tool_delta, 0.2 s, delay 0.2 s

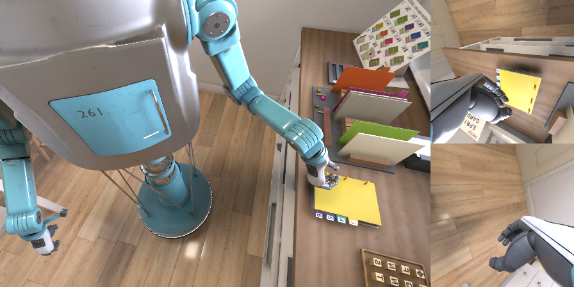R -626 845 124, -36 84 41, 6 46 -89, 40, tips 15 19 125, 21 74 125, 4 75 126. L 367 566 263, 89 41 21, 16 -70 70, 11, tips 15 -34 124, 21 -60 125, 4 -61 125. Base. Camera 1464, 0 84 55, 100 0 0

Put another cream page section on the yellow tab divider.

R500500500500500500501t500499500i500500501m500500500 L502565548521499472500t500500500i500500500m500500500 B500500500
